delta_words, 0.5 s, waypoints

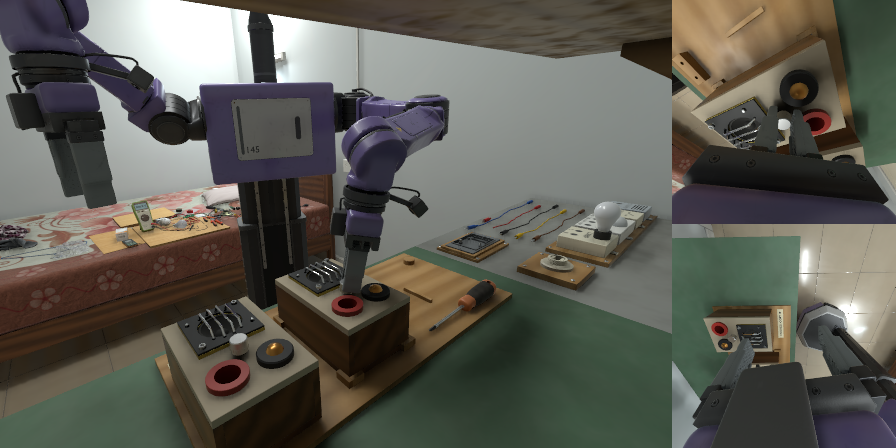R -316 85 417, 0 100 0, -75 1 66, 94. L 16 262 492, -17 98 -1, 3 -1 -100, 20. Camera 1184, -1 32 95, 100 4 0

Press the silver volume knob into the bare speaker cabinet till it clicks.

R right 1 down 2 near 3 tipaway 0 L right 0 tipaway 1 close 20
